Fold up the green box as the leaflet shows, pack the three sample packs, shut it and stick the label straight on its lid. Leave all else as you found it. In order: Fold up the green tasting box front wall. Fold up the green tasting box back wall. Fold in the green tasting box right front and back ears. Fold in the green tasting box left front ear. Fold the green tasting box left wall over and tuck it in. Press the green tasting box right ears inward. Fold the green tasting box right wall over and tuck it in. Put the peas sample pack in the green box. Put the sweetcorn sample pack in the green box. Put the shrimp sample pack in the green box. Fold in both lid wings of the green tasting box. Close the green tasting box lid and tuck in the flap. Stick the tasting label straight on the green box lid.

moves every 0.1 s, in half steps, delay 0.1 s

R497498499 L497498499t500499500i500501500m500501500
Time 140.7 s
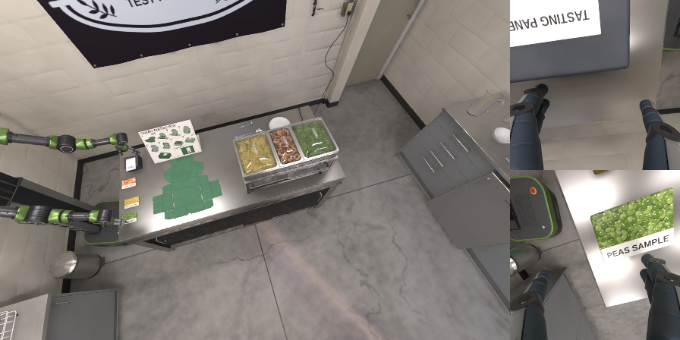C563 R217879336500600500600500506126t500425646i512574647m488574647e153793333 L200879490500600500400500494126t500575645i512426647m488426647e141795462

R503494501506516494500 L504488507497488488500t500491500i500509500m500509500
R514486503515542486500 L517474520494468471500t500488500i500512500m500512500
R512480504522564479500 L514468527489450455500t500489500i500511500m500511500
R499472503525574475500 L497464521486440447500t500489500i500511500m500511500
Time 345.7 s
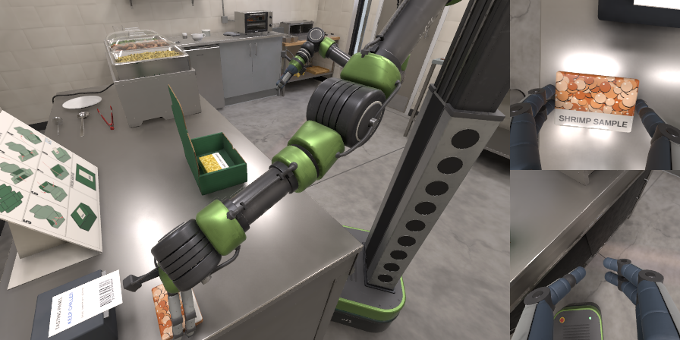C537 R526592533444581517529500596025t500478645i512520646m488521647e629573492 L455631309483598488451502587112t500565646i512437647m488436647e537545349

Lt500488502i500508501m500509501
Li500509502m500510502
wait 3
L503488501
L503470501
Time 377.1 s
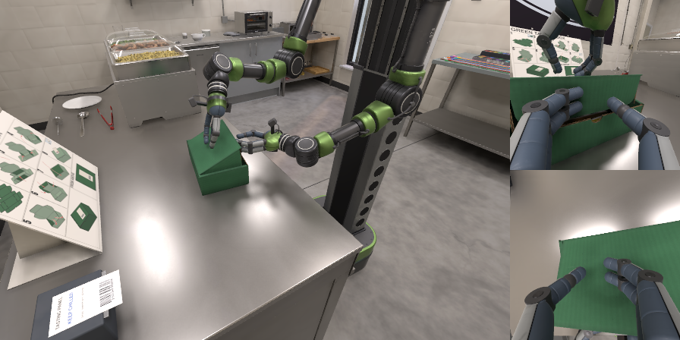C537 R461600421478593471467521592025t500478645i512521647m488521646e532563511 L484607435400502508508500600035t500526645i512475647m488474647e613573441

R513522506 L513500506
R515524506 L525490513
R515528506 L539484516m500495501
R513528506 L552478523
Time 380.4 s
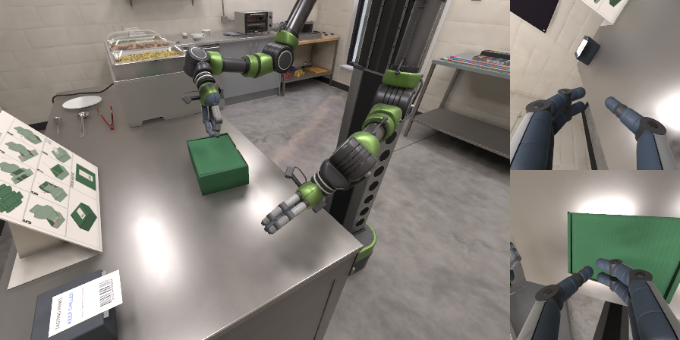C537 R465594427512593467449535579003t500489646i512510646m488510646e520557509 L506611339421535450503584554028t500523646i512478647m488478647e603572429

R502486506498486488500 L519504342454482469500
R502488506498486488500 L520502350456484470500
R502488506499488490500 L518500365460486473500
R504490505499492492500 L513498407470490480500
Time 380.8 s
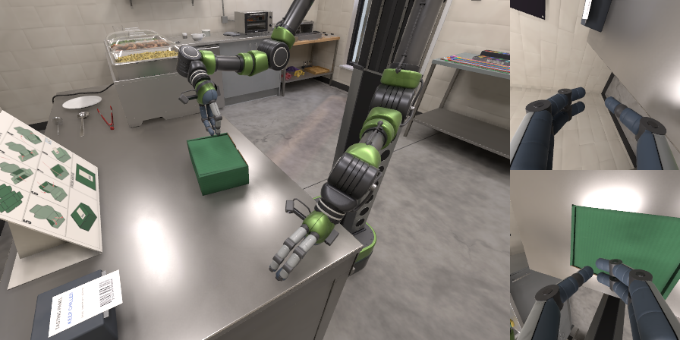C537 R465593427521592468445539574003t500489646i512510646m488510646e516553507 L510612312432533434515594532028t500523646i512478647m488478647e595569416

R504494505499496496500
hold
hold
hold
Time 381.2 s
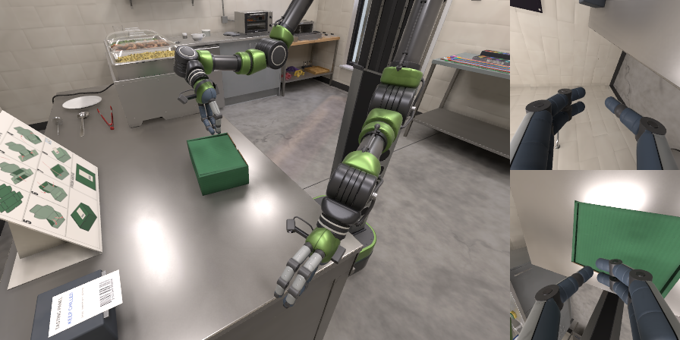C537 R465592427525591468444540572003t500489646i512510646m488510646e514552507 L512612303437531429520595523028t500523646i512478647m488478647e591566410

hold
hold
hold
R501498502 L499496503
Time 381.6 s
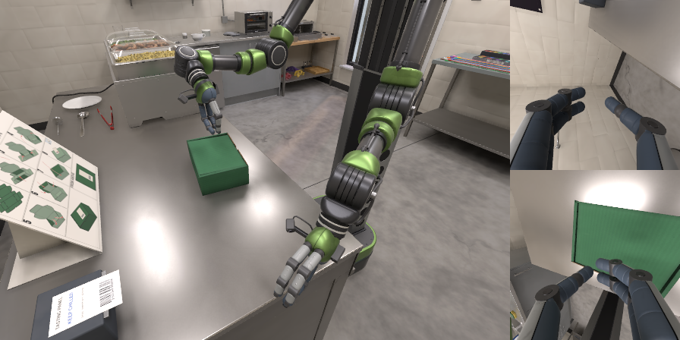C537 R465592427525591468444541572003t500489646i512510646m488510646e514552507 L511612303437531429520595523028t500523646i512478647m488478647e591566410

L499496504
hold
hold
hold
B500501499
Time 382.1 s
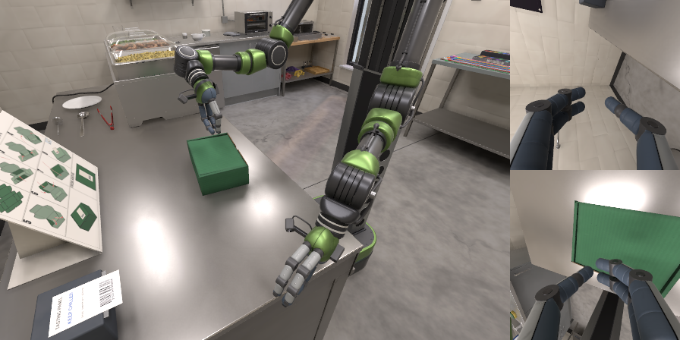C537 R465592427524591468444541572003t500489646i512510646m488510646e514552507 L511612303437531429520595523028t500523646i512478647m488478647e591566410

B502506490
B505514475
B509524458
B512532446
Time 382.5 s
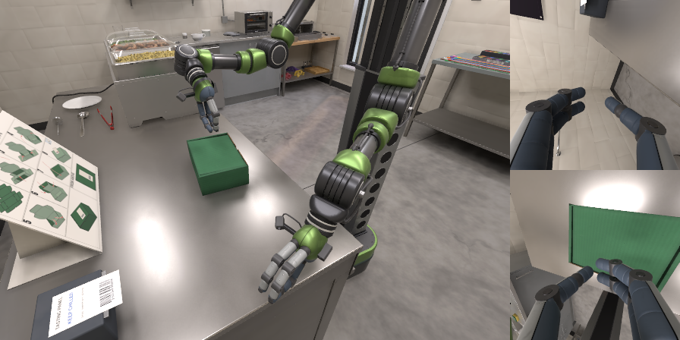C537 R462592431523591466448541575003t500489646i512510646m488510646e515552507 L502611305433530432521595522028t500523646i512478647m488478647e588566408

B513537438
B514538435
B513536438
B511530447
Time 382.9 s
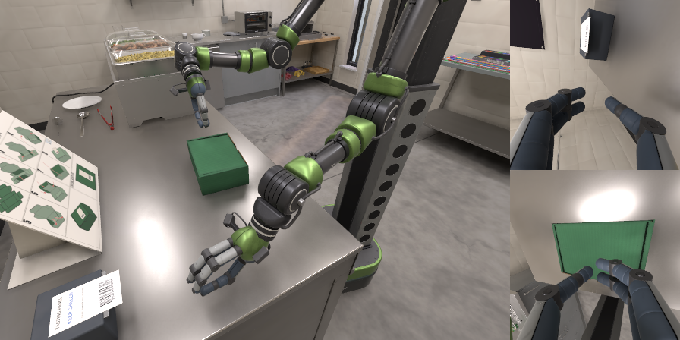C537 R453592441516591463463540584003t500489646i512510646m488510646e518551507 L468612309422531446525595518028t500523646i512478647m488478647e573566396

B508522461
B505512477
hold
hold
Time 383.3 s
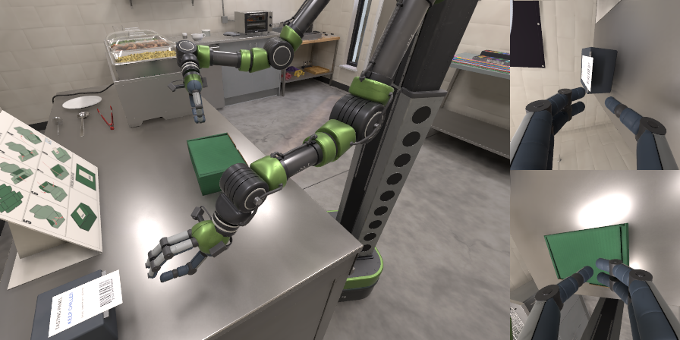C537 R448592448512591461472541587003t500489646i512510646m488510646e521552507 L450612316417531454527595515028t500523646i512478647m488478647e562566390

hold
hold
hold
hold
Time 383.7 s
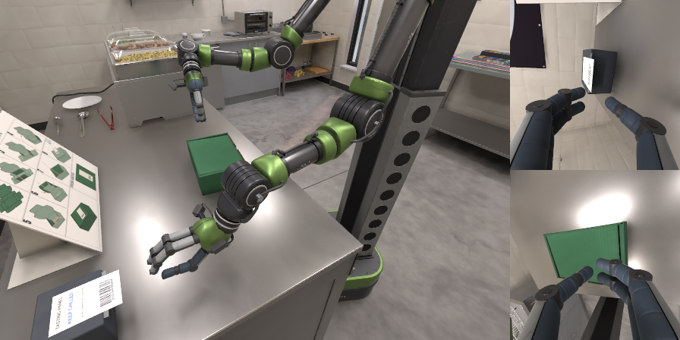C537 R449592449512591461472541587003t500489646i512510646m488510646e521552507 L451611317417531454527595515028t500523646i512478647m488478647e562566391

hold
hold
hold
L482504502
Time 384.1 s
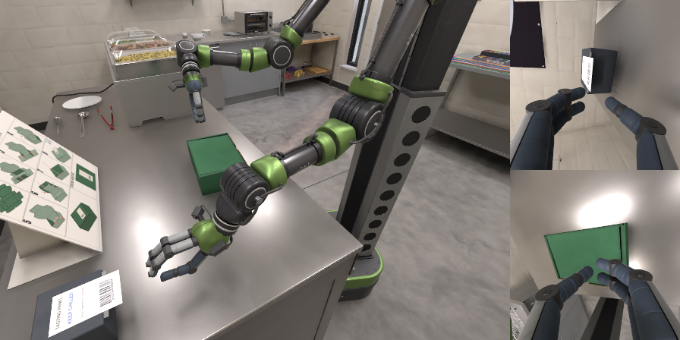C537 R449592448512591461472540587003t500489646i512510646m488510646e521552507 L450612316417531454527595515028t500523646i512478647m488478647e562566390

L458512499
L438518497
L435520496
L440514490
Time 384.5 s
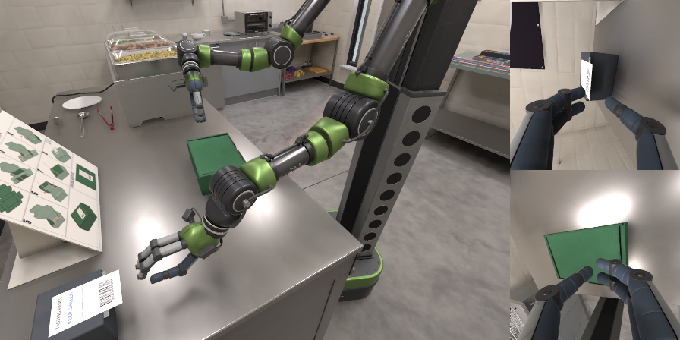C537 R449592449512591461472541587003t500489646i512510646m488510646e521552507 L443614316417530454527595515028t500523646i512478647m488478647e556563388

L448504484
L453498478
L457496478
L470496485
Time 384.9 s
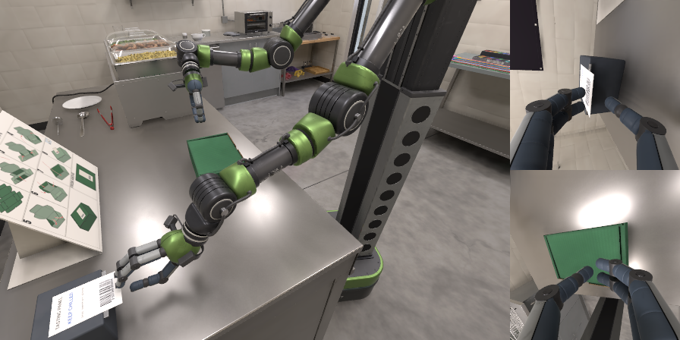C537 R449592449512591461472540587003t500489646i512510646m488510646e521552507 L434616312417530454527595515028t500523646i512478647m488478647e546557382

hold
hold
hold
hold
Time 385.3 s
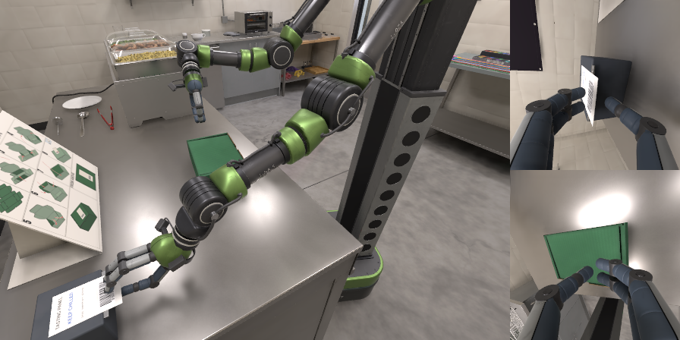C537 R449592448512591461472540587003t500489646i512510646m488510646e521552507 L431616311417531454527595515028t500523646i512478647m488478647e541552379

hold
hold
L503496503
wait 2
L505496503
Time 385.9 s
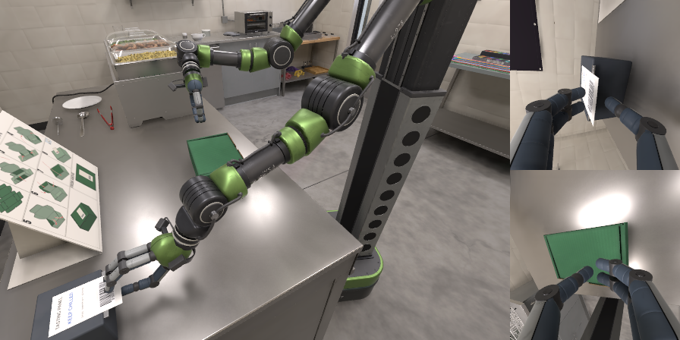C537 R449592449512591461472541587003t500489646i512510646m488510646e521552507 L431616311417531454527595515028t500523646i512478647m488478647e541552379

hold
hold
hold
L501496502t500495500i500505500m500504500
Li500506500m500505500
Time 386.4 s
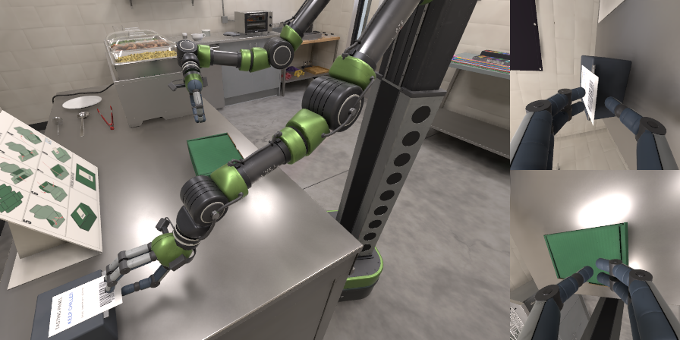C537 R449592449512591461472541587003t500489646i512510646m488510646e521552507 L431616311417531454527595515028t500523646i512478647m488478647e541552379

L499496503t500495500m500505500
L501498502t500495500i500506500m500505500
Lt500495500i500506500m500505500
Lt500495500i500506500m500505500
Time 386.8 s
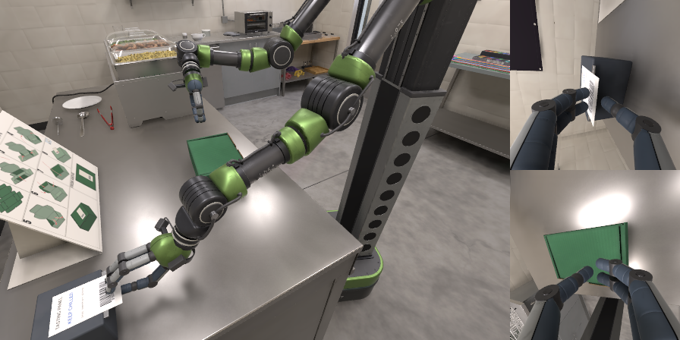C537 R449592449512591461472541587003t500489646i512510646m488510646e521552507 L431616310417531454527595515016t500517646i512485647m488484647e541552379

Lt500495500i500506500m500505500
Lt500495500i500506500m500505500
Lt500495500i500506500m500505500
L503496503t500494500i500501500m500506500
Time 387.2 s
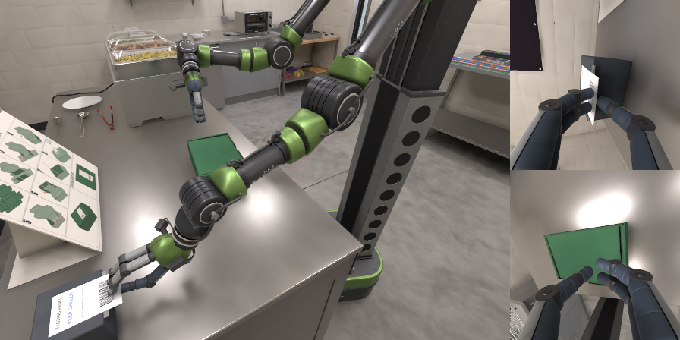C537 R449592449512591461472541587003t500489646i512510646m488510646e521552507 L431616310417531454527595515004t500511646i512491647m488490647e540551379

L503496503t500495500i500500499m500506500
L503494503t500498499i500504498m500502499
L506472504t500495497i500508497m500505497
L511448507t500494496
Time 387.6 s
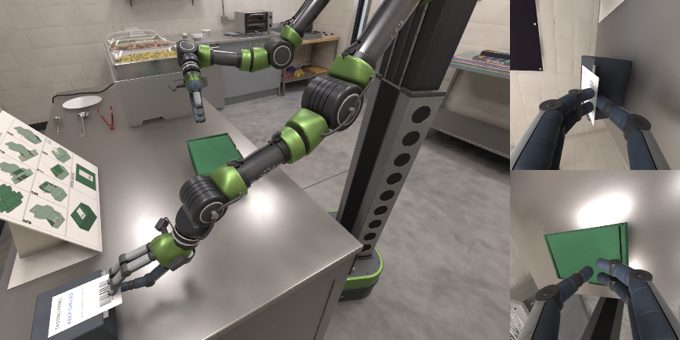C537 R449592449512591461472541587003t500489646i512510646m488510646e521552507 L431615310417531454527595515000t500508646i512492647m488492648e541552379

L516430511t500493496m500505497
L521422514t500493497m500504499
L521418514
L523422513m500504499
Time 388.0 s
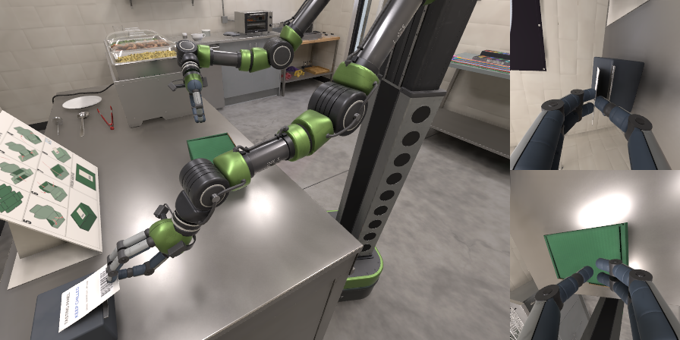C537 R449592449512591461472541587003t500489646i512510646m488510646e521552507 L433605312417531454527595515000t500507645i512494646m488493646e546556382

L525426513
L526432521
L523450558
L523472600
